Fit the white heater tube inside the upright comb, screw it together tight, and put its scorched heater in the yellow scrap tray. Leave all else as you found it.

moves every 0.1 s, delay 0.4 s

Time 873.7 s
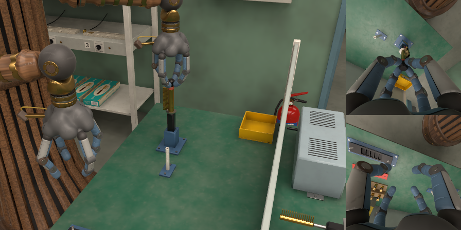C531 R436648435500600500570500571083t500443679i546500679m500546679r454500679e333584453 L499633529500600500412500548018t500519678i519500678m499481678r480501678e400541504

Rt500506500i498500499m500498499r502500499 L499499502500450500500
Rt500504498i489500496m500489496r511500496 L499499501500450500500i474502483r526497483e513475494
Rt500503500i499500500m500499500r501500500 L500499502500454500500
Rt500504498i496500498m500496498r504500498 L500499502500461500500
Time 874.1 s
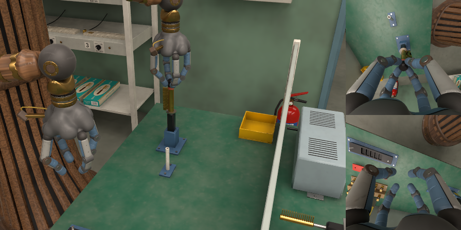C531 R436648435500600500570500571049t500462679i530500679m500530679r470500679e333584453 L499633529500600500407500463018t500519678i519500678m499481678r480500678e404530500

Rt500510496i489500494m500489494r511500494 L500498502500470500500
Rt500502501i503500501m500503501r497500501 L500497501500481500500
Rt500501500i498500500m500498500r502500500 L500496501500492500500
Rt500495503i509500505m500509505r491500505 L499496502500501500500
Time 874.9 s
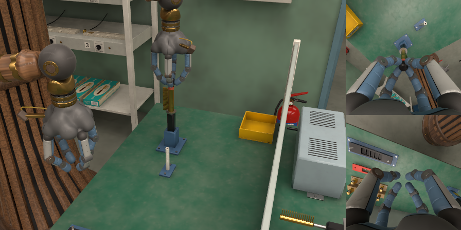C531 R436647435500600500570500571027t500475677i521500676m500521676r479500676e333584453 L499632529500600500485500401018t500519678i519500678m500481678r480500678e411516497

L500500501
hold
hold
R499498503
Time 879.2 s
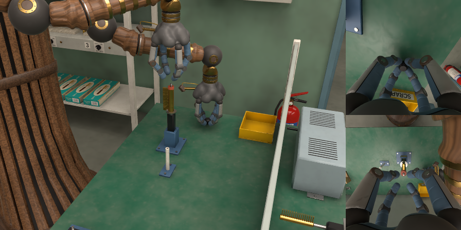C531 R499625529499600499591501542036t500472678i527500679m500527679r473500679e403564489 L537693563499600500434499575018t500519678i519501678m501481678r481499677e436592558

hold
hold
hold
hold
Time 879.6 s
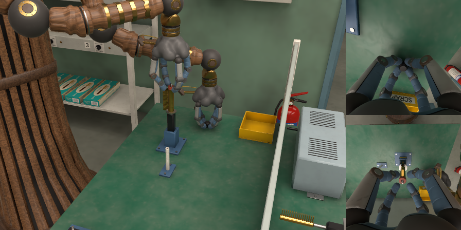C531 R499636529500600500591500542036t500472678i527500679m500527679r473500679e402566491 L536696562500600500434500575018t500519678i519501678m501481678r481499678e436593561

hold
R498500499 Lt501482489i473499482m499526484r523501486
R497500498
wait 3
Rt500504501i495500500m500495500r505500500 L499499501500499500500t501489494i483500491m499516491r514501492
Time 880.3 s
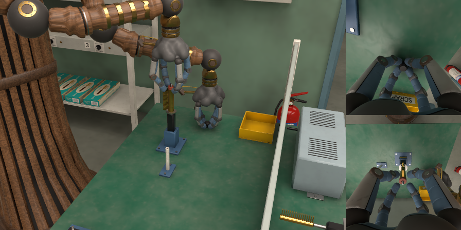C531 R499637529500600500591500542036t500472678i527500679m500527679r473500679e401567491 L537696562500600500434500575018t500519678i519501678m501481678r481500678e437593561

Ri494500500m500494500r506500500 Lt500498499i497500499m500503499r503500499
Rt500505500 L499498501t500501500i501500500m500499500r499500500
Rt500506499i494500499m500494499r506500499 Lt500501500i502500500m501499500r499500500
Rt500506500i494500500m500494500r506500500 L498498500t500502499i502500499m500498499r499500499
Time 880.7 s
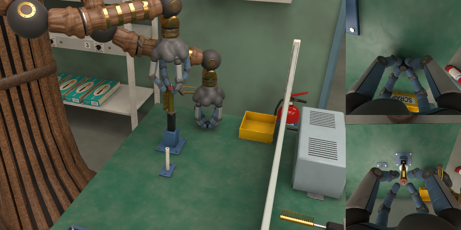C531 R499637528500600500591500542036t500472678i527500679m500527679r473500679e401567491 L537697562500600500434500575018t500519678i518500678m501481678r481500678e437593561

Rt500505500i494500500m500494500r506500500 L498497500t500502499i502500499m500498499r498500499
Rt500500499i499500499m500499499r501500499 L499496500t500507500i507500500m500493500r493500500
R498498500t500507495i488500493m500488493r512500493 L499496500t500506501
R498489500t500515491i478500486m500478486r522500486 L499494500500501500500
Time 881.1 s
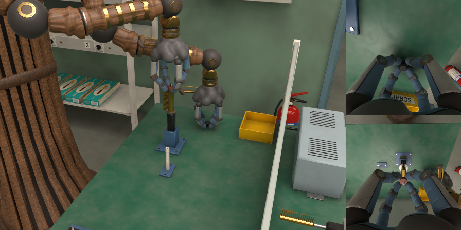C531 R499637529500600500591500542024t500478679i521500679m500521679r479500679e401567491 L537696563500600500434500575022t500521679i520500679m500480679r479500678e437593561

R499478500t500519489i471500481m500471481r529500481 L498490500r498500501
R498471499m500472482r528500482 L498485499
R496470495 L498482499
R490477481i473502482m498475483r526498483 L498478500
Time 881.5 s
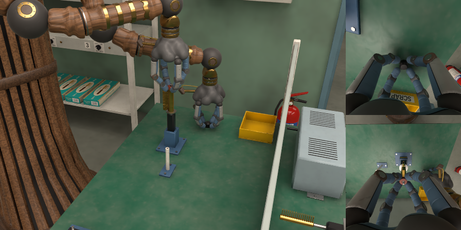C531 R499636529500600500591500542018t500481678i519500679m500518679r482500679e401567491 L537695562500600500434500575034t500527678i527500678m500473678r473500678e437593561

R484488465 L497473500500501500500
R477500452e478509470 L495460497500503500500e494498491
R473507445 L492447494500505500500e491497488
R472510442i473503482m497475484r525497483 L487439489500506500500e489497488
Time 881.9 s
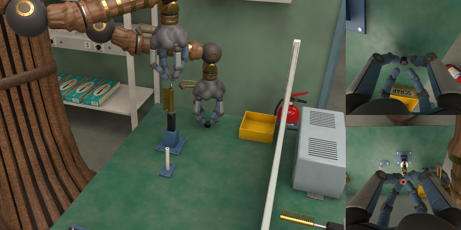C531 R498625527501600500591499542014t500483678i517498678m502516678r484501678e402565488 L537689562500600500434500575036t500528679i528500679m500472679r472500679e435594560

R473513443 L482439485501506501500e489497489
R474516445500500501500 L478441482501506501500e488496488
R474518446 L475444478500507501500e486496488
R474519445 L470448474500507501500e485496488
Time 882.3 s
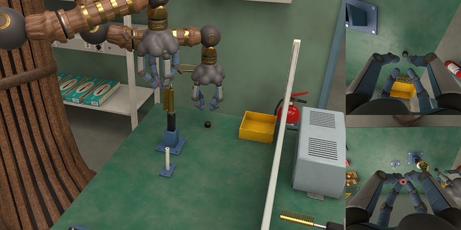C531 R489625505501600500591499542014t500483678i517498678m502516677r484501678e391570476 L535670560501600500438501579036t500528679i528500679m500472679r472500679e430594557

R474520445i473504482m497475484r525496483 L466452471500507501500e483494484
R474522446 L463456467500507501500e477484468
R475525447 L460461464500507501500e470471452
R475528448 L459471463500506501500e464464448
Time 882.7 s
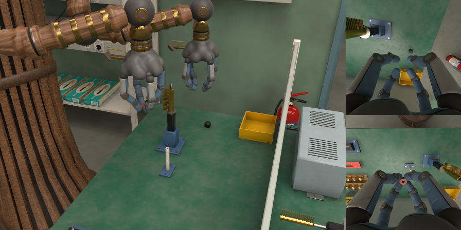C531 R478633481500600500591500542014t500483678i517499678m501516677r484501678e377575466 L525645552501600500447501585036t500528679i528500679m500472679r472500679e422594554

R477531450 L461484466501505501500e462462454
R479535457 L472504476e470467465
R483537465 L485522488e482475476
R490532479 L495531496e493490490
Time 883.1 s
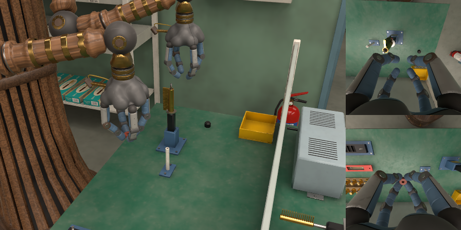C531 R467643457500600501591500542014t500483678i517500678m500516677r483500678e364579460 L509627538502600499455502590036t500528679i528500679m500472679r472500679e410588542

R496522492 L499532500e499501502
R499511500 L500526502
L499518502
Rt500518489i474502483m498476484r526498483 L499508501
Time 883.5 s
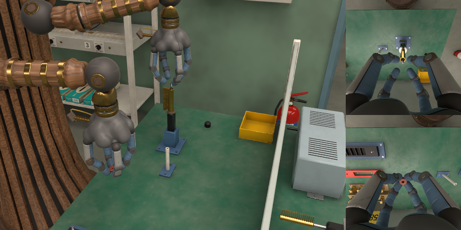C531 R460657440500600501591500542014t500483678i517500678m500516677r483500678e357580457 L499629529501600500458501591036t500528679i528500679m500472679r472500679e396575527

L499502501
hold
hold
hold
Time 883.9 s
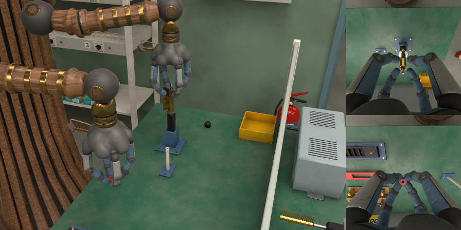C531 R459664438500600500591500542014t500483678i517500678m500516677r483500678e357581458 L499642529500600500458500591036t500528679i528500679m500472679r472500679e394576529

hold
R500499502
R501499503
hold
hold
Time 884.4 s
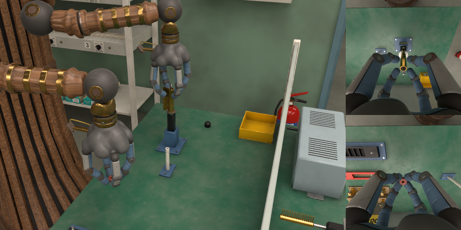C531 R459664438500600500591500542014t500483678i517500678m500516677r483500678e356581458 L499642528501600500458500591036t500528679i528500679m500472679r472500679e394577529

hold
Lt500496500i496500500m500504500r504500500
Lt500495500i495500500m500505500r505500500
Lt500495500r505500500
Lt500495500i495500500m500505500r505500500
Lt500495500i495500500m500505500r505500500
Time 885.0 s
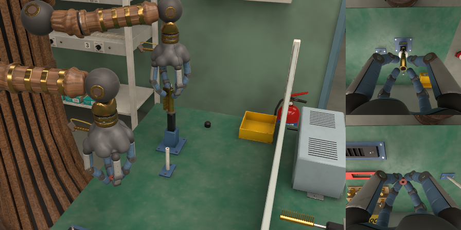C531 R459664438500600500591500542014t500483678i517500678m500516677r483500678e357581458 L499642529501600500458500591036t500528679i528500679m500472679r472500679e394577529

Lt500495500i495500500m500505500r505500500
Lt500495500i495500500m500505500r506500500
Lt500495500i495500500m500505500r506500500
Lt500500499i494500500m500501500r506500500
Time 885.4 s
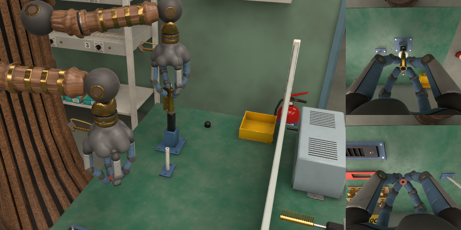C531 R459664438500600500591500542014t500483678i517500678m500516677r483500678e357581458 L499642529501600500458500591025t500522679i523500679m500477679r477500679e394577529

Lt500494496i491500495m500510495r509500495
Lt500486491i481500487m500520487r520500487
Rm499476485 Lt500480488i472500479m500529480r529500479
L500496501
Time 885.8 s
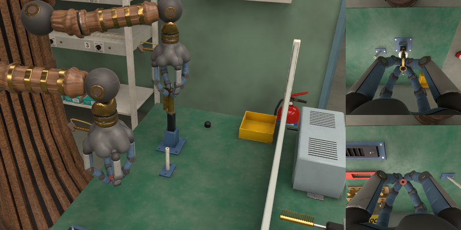C531 R459664438500600500591500542014t500483678i517500678m500516677r483500678e357581458 L499642529501600500458500591016t500517679i519500679m500481680r482500680e394577529

Ri474501484 L500486501i473499482m499527482
L499473501
L499460501e507487486
Ri474502483r527497482 L500452501e508471472
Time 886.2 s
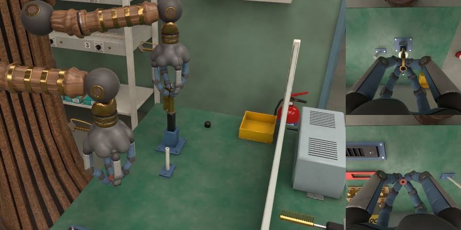C531 R459664438500600500591500542014t500483678i517500678m500516677r483500678e357581458 L499642529501600500458500591013t500516678i517501678m501484678r484500679e394577529

L500449500e508452460
L499453502e508445459
L499463505e508457471
L501480514e510481487
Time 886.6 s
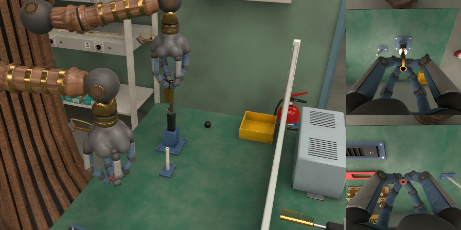C531 R459664438500600500591500542014t500483678i517499678m500516678r483500678e357581458 L499634529501600500458500591012t500516678i516501678m501484678r484500679e395574526

L503501527e512502501
L503520538e513516510
L504534543e513523515
L504544542e512525517
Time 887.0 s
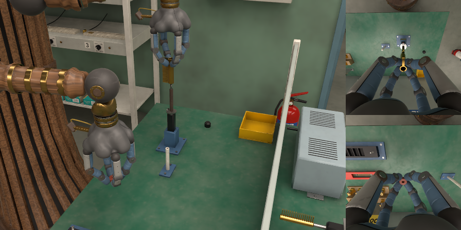C531 R459664438500600500591500542014t500483678i517499678m500516678r483500678e357581458 L499612529501600499458501591012t500516678i516501678m501484678r484500679e397555511

L503550538e510525518
L502553533500500500500e508524519
L502555528e507523519
L501556523e506522519
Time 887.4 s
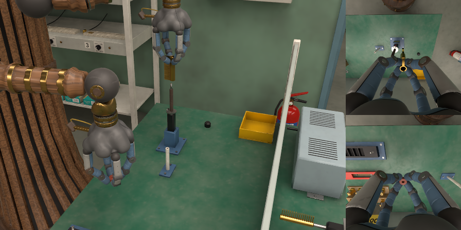C531 R459664438500600500591500542014t500483678i517499678m500516678r483500678e357581458 L501619543501600500458500591012t500516678i516500678m501484678r484500679e401560515

L501558518e504520519
L501558513e502523523
L500555508e501523524
L499547504e502517518
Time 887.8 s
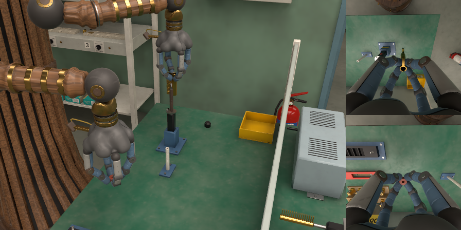C531 R459664438500600500591500542014t500483678i517499678m500516678r483500678e357581458 L502639556500600500459500591012t500516678i516500678m501484678r484500679e404570523

L499532501
L499519500
L499512500
L499508500
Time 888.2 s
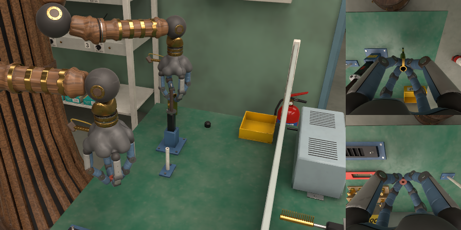C531 R459664438500600500591500542014t500483678i517499678m500516678r483500678e357581458 L503665563500600500458500591012t500516678i516500678m501484678r484500679e405580532

hold
hold
L499499501
hold
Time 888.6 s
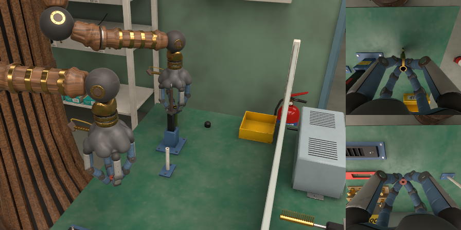C531 R459664438500600500591500542014t500483678i517499678m500516678r483500678e357581458 L503679564500600500458500591012t500516678i516500678m501484678r484500679e405583536

L499500501t500488493i483500490m500517490r518501489
L499499501500499500500t500498499i497500499m500503499r503500499
Lt500501500i501500500m500499500r499500500
L500499501500500500500t500502500i501500500m500499500r499500500
L500498501500501500500i501500499m500499499r499500499
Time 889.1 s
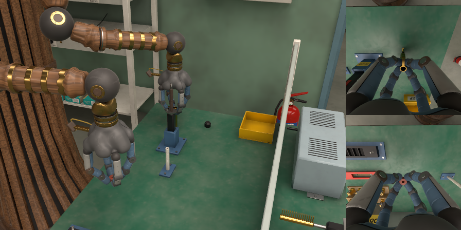C531 R459664438500600500591500542014t500483678i517499678m500516678r483500678e357581458 L503680564500600500458500591012t500516678i516500678m501484678r484500679e405584536

Lt500502499i502500499m500498499r498500499
L499496500t500507499i507500499m500493499r492500499
Rt500519488m498477485r527496482 L499493500t500507500i507500500m500493500r492500500
L499489501t500505501i505500501
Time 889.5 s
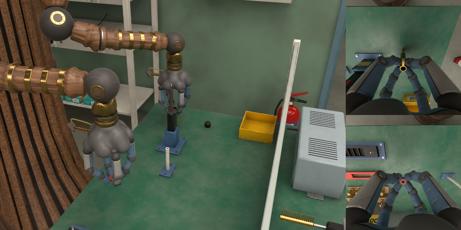C531 R459664438500600500591500542014t500483678i517499678m500516678r483500678e357581458 L503680564500600500458500591017t500518679i519500679m501481679r482500679e405584536

L499485501r498500501
L500482501
L500480500e503494493
L499473499e502491490
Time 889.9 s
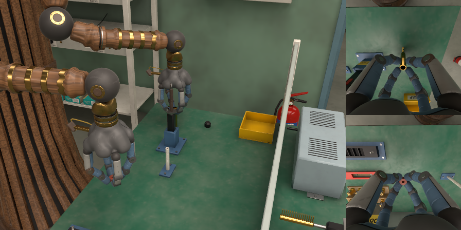C531 R459664438500600500591500542014t500483678i517500678m500516678r483500678e357581458 L503679564500600500458500591028t500524678i524500678m501476678r477500678e405583536

L499460496e501489488
L499450492m499500501e500486486
L498445485e500483483
L497445479e499481481
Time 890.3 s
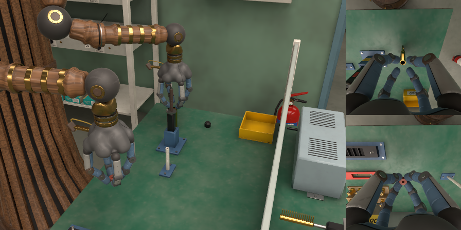C531 R459664438500600500591500542014t500483678i517500678m500516678r483499678e357581458 L503671564500600500459500591032t500526679i526500679m501474678r474500679e404582534

L496448472e498479480
L496452464e496477480
L496458457e494476481
L495467454e493478484
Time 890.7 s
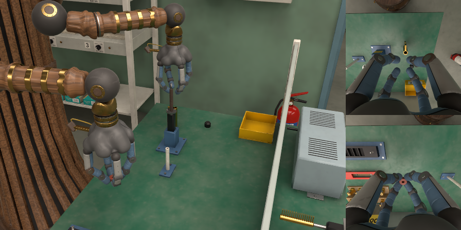C531 R459664438500600500591500542014t500483678i517500678m500516678r483499678e357581458 L502651560501600500458501591032t500526679i526500679m500474679r474500679e403576527

L495480456e492482487
L496496464e494488492
L497514479
L499525492
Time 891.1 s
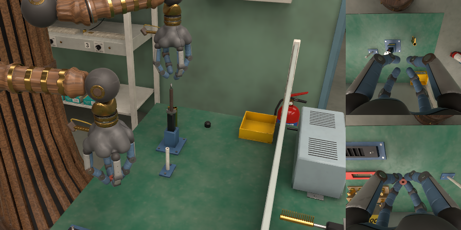C531 R459664438500600500591500542014t500483678i517500678m500516678r483499678e357581458 L501630545501600500458500591032t500526679i526500679m500474679r474500679e400566519

L500529500
L500526502
L500521502
Ri474501483m499477486 L499514501e503502501
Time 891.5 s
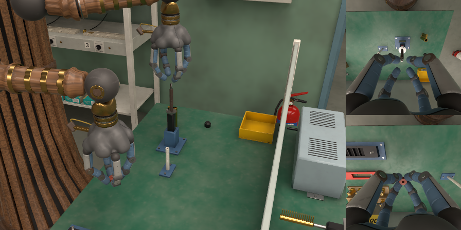C531 R459664438500600500591500542014t500483678i517500678m500516678r483499678e357581458 L499628529500600501458500591032t500526679i526500679m500474679r474500679e396561516

hold
L499500501
hold
hold
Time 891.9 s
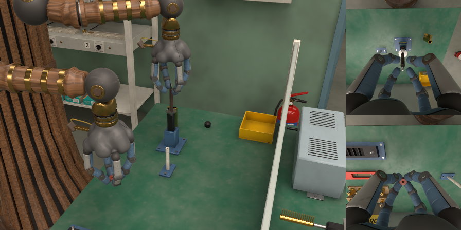C531 R459664438500600500591500542014t500483678i517500678m500516678r483499678e357581458 L499639529500600500458500591032t500526679i526500679m500474679r474500679e395566519

Lt500496500i495500500m500505500r505500500
Lt500495500m500506500r506500500
Lt500495500i495500500m500506500r506500500
Lt500495500i494500500m500506499r506500499
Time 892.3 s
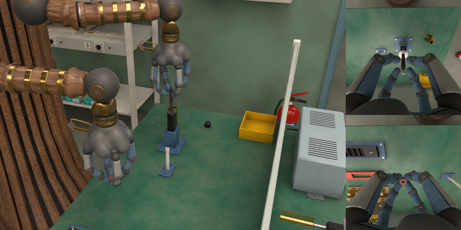C531 R459664438500600500591500542014t500483678i517500678m500516678r483499678e357581458 L499641529500600500458500591032t500526679i526500679m500474679r474500679e395565519

Lt500495500i495500500m500506499r506500499
Lt500495500i494500500m500506500r506500500
Lt500495500i494500499m500505500r505500500
Lt500495500i494500500m500505500r505500500
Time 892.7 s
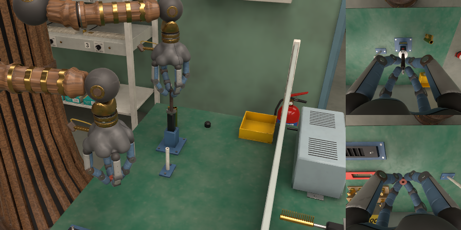C531 R459664438500600500591500542014t500483678i517500678m500516678r483499678e357581458 L499641529500600500458500591021t500520679i521500679m500479679r480500679e395565519

Lt500498499i496500498m500504498r503500498
Lt500491494i486500491m500515491r514500491
Lt500484489i476500483m500525483r524500483
Lt500481487i471500480m501529480r529499480
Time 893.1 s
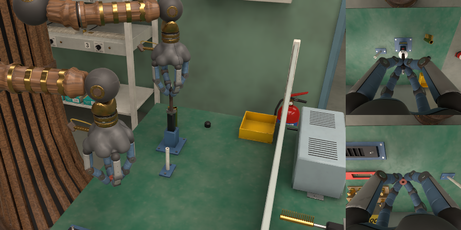C531 R459664438500600500591500542014t500483678i517500678m500516678r483499678e357581458 L499641529500600500458500591010t500515679i515500680m500485680r485500680e395565519

L500496501i473501481m502527481
L500486501t500483489i474501482
L499473501
L500459501i474502482
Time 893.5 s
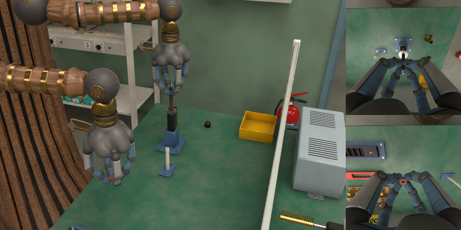C531 R459664438500600500591500542014t500483678i517500678m500516678r483499678e357581458 L499641529500600500458500591006t500513678i513500678m498487678r487501678e395565519

L500451502e507482487
L500448501e509479485
L501450501e511475483
L506455503m503527481r527497481e514466479
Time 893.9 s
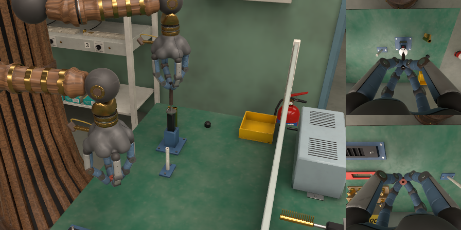C531 R459664438500600500591500542014t500483678i517500678m500516678r483499678e357581458 L499635529500600500458500591005t500512678i513499678m498487678r488501678e395564518

L516466507499500498500e520471483
L533484512498500495500e528490494
L546502517497500492500e534505503
L553516520496500489500e533514509
